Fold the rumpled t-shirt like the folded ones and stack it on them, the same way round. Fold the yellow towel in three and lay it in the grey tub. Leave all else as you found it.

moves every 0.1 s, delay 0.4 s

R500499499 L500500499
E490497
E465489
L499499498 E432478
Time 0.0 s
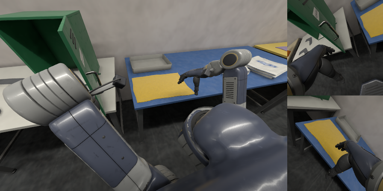C546 R563591351500600500445500583096t515488623i521606624m504606625r487607622l472604602e597601290 L457576296500600500555500417096t515512623i521394624m504394625r487393622l472396602e514579243 E467546

E402468
E385462
R500499498 E385463
E402468
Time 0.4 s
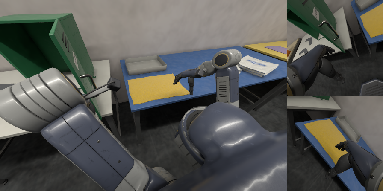C542 R540592360500600500430500572096t515488623i521606624m504606625r487607622l472604602e584602305 L445578286500600500569500428096t515512623i521394624m504394625r487393622l472396602e511580244 E457542

E434479
hold
hold
hold
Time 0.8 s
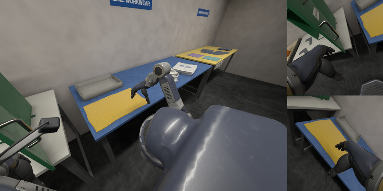C534 R479596362500600500407500536096t515488623i521606624m504606625r487607622l472604602e542606331 L425581256500600500593500464096t515512623i521394624m504394625r487393622l472396602e502584245 E432534

hold
hold
hold
hold
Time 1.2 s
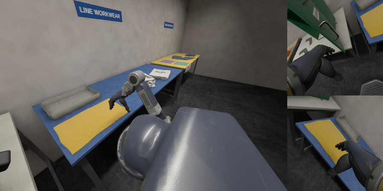C532 R463597358500600500403500524096t515488623i521606624m504606625r487607622l472604602e529607335 L422582246500600500597500475096t515512623i521394624m504394625r487393622l472396602e500584245 E425532

Le496505500
Le490510501
hold
hold
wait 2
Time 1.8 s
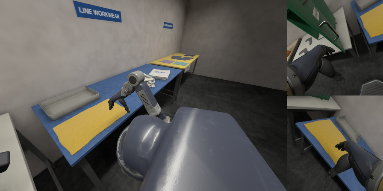C532 R463597358500600500403500524096t515488623i521606624m504606625r487607622l472604602e529607335 L422582246500600500597500475096t515512623i521394624m504394625r487393622l472396602e497587245 E425532

B500499499
B500494497
B500486493
B500478488
B499470483
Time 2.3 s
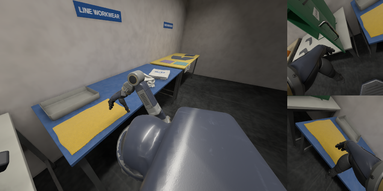C532 R463596358500600500403500524096t515488623i521606624m504606625r487607622l472604602e529606336 L422582246500600500597500475096t515512623i521394624m504394625r487393622l472396602e497587245 E425532

B499462479
B499456476
B499451473
B499446470
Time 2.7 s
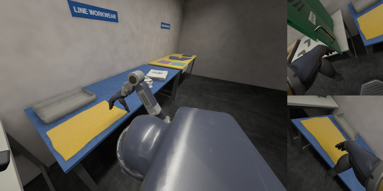C532 R463596359500600500403500524096t515488623i521606624m504606625r487607622l472604602e528607334 L422582247500600500597500475096t515512623i521394624m504394625r487393622l472396602e497587244 E425532

B498443468
B498442468
B498442468
B498442468
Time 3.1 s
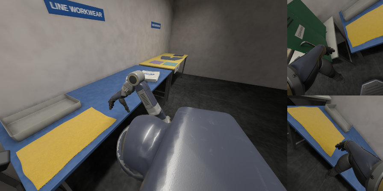C532 R463596359500600500403500524096t515488623i521606624m504606625r487607622l472604602e527607333 L422582246500600500597500475096t515512623i521394624m504394625r487393622l472396602e496587242 E425532

B498444469
B499448471
B499452473
B499458477
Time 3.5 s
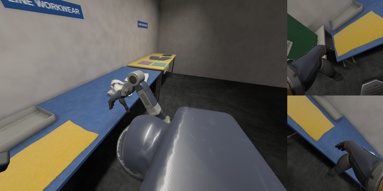C532 R463596358500600500403500524096t515488623i521606624m504606625r487607622l472604602e529606335 L422582246500600500597500475096t515512623i521394624m504394625r487393622l472396602e497587245 E425532

B500465481
B500472484
B500479488
B500488493
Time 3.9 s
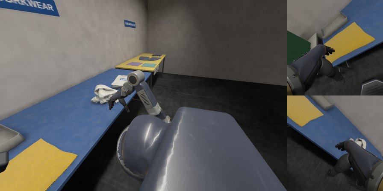C532 R463597358500600499403500524096t515488623i521606624m504606625r487607622l472604602e528606333 L422582246500600500597500475096t515512623i521394624m504394625r487393622l472396602e496587242 E425532

B500496498
B500497500
B501492500
B502486500
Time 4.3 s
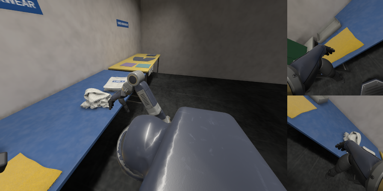C532 R463597358500600499403500524096t515488623i521606624m504606625r487607622l472604602e529606334 L422582245500600500597500475096t515512623i521394624m504394625r487393622l472396602e496586244 E425532

B502481500
B502476500
B503472500
B504468500
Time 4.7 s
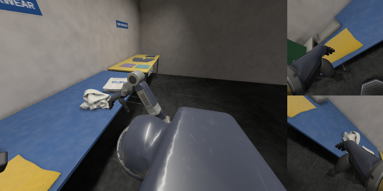C532 R463596359500600500403500524096t515488623i521606624m504606625r487607622l472604602e529607335 L422582247500600500597500475096t515512623i521394624m504394625r487393622l472396602e497587245 E425532

B505464500
B505459501
B505455501
B505452500
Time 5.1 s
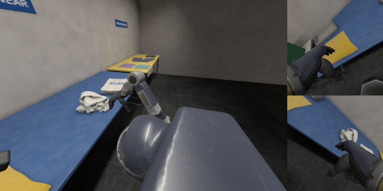C532 R463596359500600500403500524096t515488623i521606624m504606625r487607622l472604602e529607336 L422582246500600500597500475096t515512623i521394624m504394625r487393622l472396602e497587246 E425532

B506449499
B506446500
B507443500
B507441500
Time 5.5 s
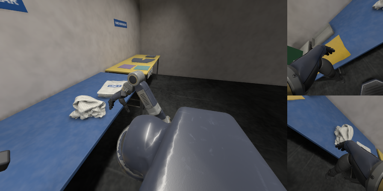C532 R463597359500600500403500524096t515488623i521606624m504606625r487607622l472604602e529607336 L422582246500600500597500475096t515512623i521394624m504394625r487393622l472396602e497587245 E425532

B507440500
B507439501
B507437500
B507437500
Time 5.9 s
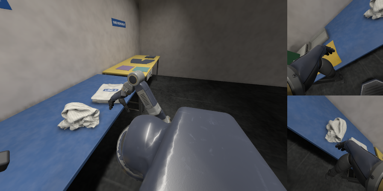C532 R463596358500600500403500524096t515488623i521606624m504606625r487607622l472604602e529607336 L422582246500600500597500475096t515512623i521394624m504394625r487393622l472396602e497587245 E425532

B507437500
B508437500
B508438500
B507440500
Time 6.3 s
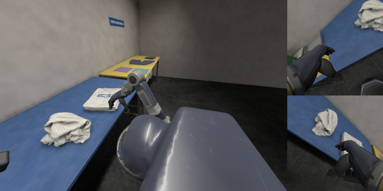C532 R463596358500600500403500524096t515488623i521606624m504606625r487607622l472604602e529606335 L422582246500600500597500475096t515512623i521394624m504394625r487393622l472396602e497587245 E425532

B507442500
B507443500
B506445500
B505448500
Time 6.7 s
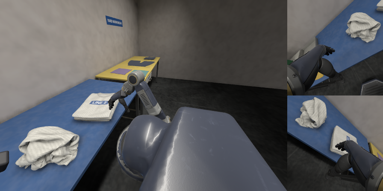C532 R463597358500600500403500524096t515488623i521606624m504606625r487607622l472604602e529606332 L422582246500600500597500475096t515512623i521394624m504394625r487393622l472396602e497587242 E425532

B505452500
B506455500
B505459501
B504463501
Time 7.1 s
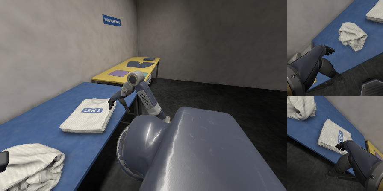C532 R463597358500600500403500524096t515488623i521606624m504606625r487607622l472604602e529606332 L422582246500600500597500475096t515512623i521394624m504394625r487393622l472396602e496587242 E425532

B504467500
B504471500
B503476500
B502481500
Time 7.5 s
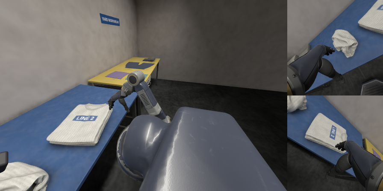C532 R463596358500600500403500524096t515488623i521606624m504606625r487607622l472604602e529606333 L422582246500600500597500475096t515512623i521394624m504394625r487393622l472396602e497587243 E425532

B501486500
B501491500
hold
hold
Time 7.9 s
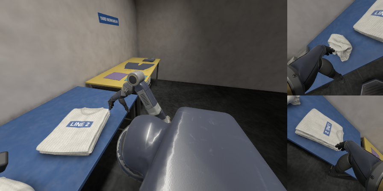C532 R463597358500600500403500524096t515488623i521606624m504606625r487607622l472604602e529606335 L422582246500600500597500475096t515512623i521394624m504394625r487393622l472396602e497587245 E425532

hold
hold
hold
hold
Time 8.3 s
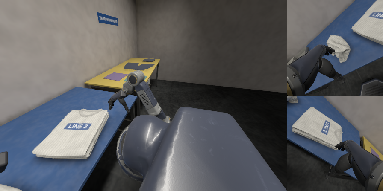C532 R463596358500600500403500524096t515488623i521606624m504606625r487607622l472604602e529606335 L422582246500600500597500475096t515512623i521394624m504394625r487393622l472396602e497587245 E425532

R501497499 L501497499
R500492498e500493500 L500493498e500493500
R500487498e500488499 L500488498e500488499
R501482498e500483499 L501483498e501484499
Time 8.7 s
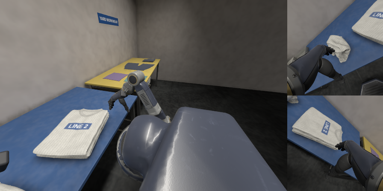C532 R463596358500600500403500524096t515488623i521606624m504606625r487607622l472604602e529606335 L422582246500600500597500475096t515512623i521394624m504394625r487393622l472396602e497587245 E425532

R501478499e500480501 L501478498e500480500
R501474499e499476503 L501474499e499476502
R501475499e499477503 L501475499e499477501
R501478499e500479501 L500479499e500479500
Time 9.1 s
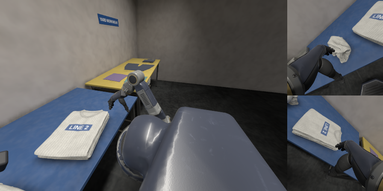C532 R463596358500600500403500524096t515488623i521606624m504606625r487607622l472604602e529606335 L422582246500600500597500475096t515512623i521394624m504394625r487393622l472396602e497587245 E425532

R501479498e500480500 L500480498e500481500
R501481498e500481499 L501481498e500482499
R500480499e500481499 L501481498e501481499
R500479499e500480500 L501480499e501480500
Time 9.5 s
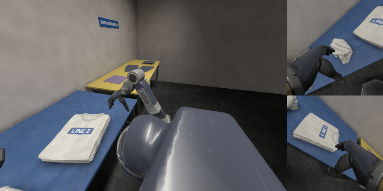C532 R463594358500600500403500524096t515488623i521606624m504606625r487607622l472604602e529606336 L422580246500600500597500475096t515512623i521394624m504394625r487393622l472396602e496586246 E425532

R501480499e500481500 L501480499e500481500
R501480499e500481500 L501480499e500481500
R501480499e500481499 L500481498e500481500
R501479498e500480500 L500479498e500480500
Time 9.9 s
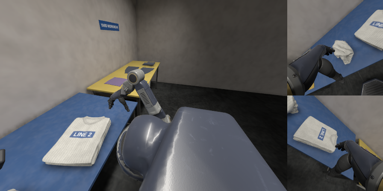C532 R463595358500600500403500524096t515488623i521606624m504606625r487607622l472604602e529606336 L422580246500600500597500475096t515512623i521394624m504394625r487393622l472396602e496586246 E425532

R501480498e500481499 L501480499e500481500
R501480499e500481499 L501480499e501481500
R501479499e500480500 L501480498e501480500
R501480498e500480500 L501480498e500481500
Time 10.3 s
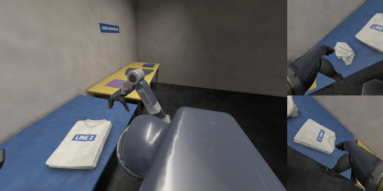C532 R463595358500600500403500524096t515488623i521606624m504606625r487607622l472604602e529606336 L422580246500600500597500475096t515512623i521394624m504394625r487393622l472396602e496586246 E425532

R500480498e500481500 L501480499e500481500
R500480499e500481500 L501481499e501482500
R501483499e500483498 L501483498e501484499
R501487498e501487496 L501488498e502487498
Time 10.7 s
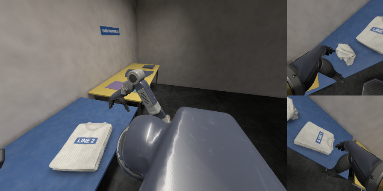C532 R463595358500600500403500524096t515488623i521606624m504606625r487607622l472604602e529606336 L422580246500600500597500475096t515512623i521394624m504394625r487393622l472396602e496586246 E425532

R501492498e501492497 L501493499e502493498
hold
hold
hold
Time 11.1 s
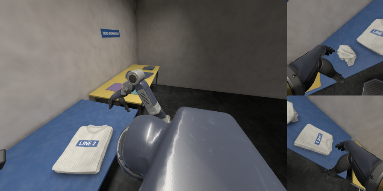C532 R463596358500600500403500524096t515488623i521606624m504606625r487607622l472604602e529607335 L422582246500600500597500475096t515512623i521394624m504394625r487393622l472396602e497587245 E425532

hold
hold
E506501
E525507
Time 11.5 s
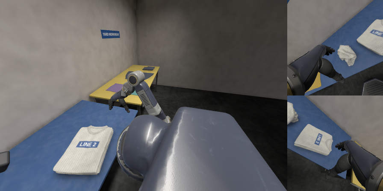C532 R463597358500600500403500524096t515488623i521606624m504606625r487607622l472604602e529607335 L422582246500600500597500475096t515512623i521394624m504394625r487393622l472396602e497587245 E425532

E555515
E588524
E616531
E635536
E643538
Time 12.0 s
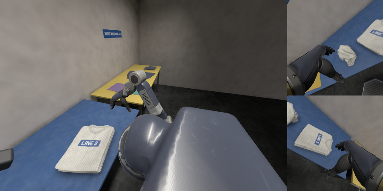C533 R471596360500600500405500530096t515488623i521606624m504606625r487607622l472604602e536606334 L423582251500600500595500470096t515512623i521394624m504394625r487393622l472396602e498586245 E428533

E640537
E625533
E599527
E564518
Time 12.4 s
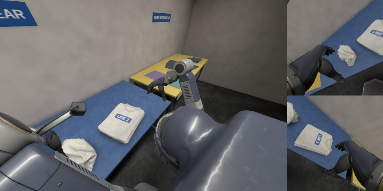C541 R541593359500600500431500573096t515488623i521606624m504606625r487607622l472604602e585603304 L446578287500600500568500427096t515512623i521394624m504394625r487393622l472396602e509583245 E457541

hold
hold
hold
hold
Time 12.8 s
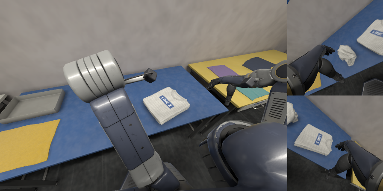C549 R606589319500600500480500598096t515488623i521606624m504606625r487607622l472604602e614599250 L487574308500600500519500402096t515512623i521394624m504394625r487393622l472396602e518579240 E489549

hold
hold
L496501499
L482508499500501500500
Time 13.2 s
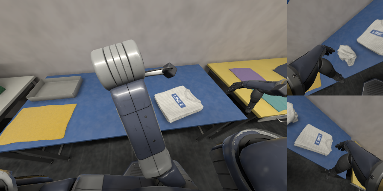C550 R610589315500600500485500599096t515488623i521606624m504606625r487607622l472604602e615599245 L491574309500600500515500401096t515512623i521394624m504394625r487393622l472396602e519579240 E492550

L468516499500503500500e498503508
L462519500500504500500e502493503
L462519500500503500500e502491505
L462519499500503500500e499497515
L462519499501503500500e495500523
L462519500501503500500e494497526
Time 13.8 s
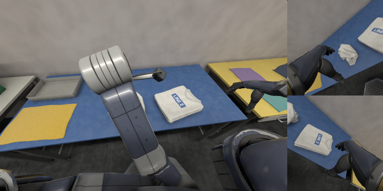C550 R610589315500600500485500599096t515488623i521606624m504606625r487607622l472604602e615599245 L482579309500600500512500401096t515512623i521394624m504394625r487393622l472396602e519578242 E492550

L462519500500503500500
L462519499500504500500
L462519499500504500500
L462519500500503500500
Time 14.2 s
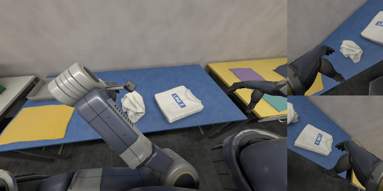C550 R610589315500600500485500599096t515488623i521606624m504606625r487607622l472604602e615599245 L465588309500600500507500400096t515512623i521394624m504394625r487393622l472396602e517576251 E492550

L462519500501503501500e479496537
L462519499501503501500e478485536
L462519499500503500500e475486537
L463519500500503500500e466497536
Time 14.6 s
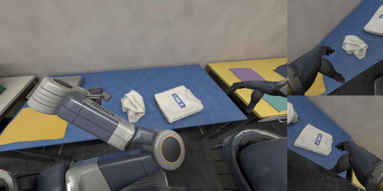C550 R610589315500600500485500599096t515488623i521606624m504606625r487607622l472604602e615599245 L447598310501600500501500400096t515512623i521394624m504394625r487393622l472396602e510575268 E492550

L462520500500504500500e463505534
L462520499500504500500e462498531
L462519499500503500500e462491528
L462519500501503501500e460499523
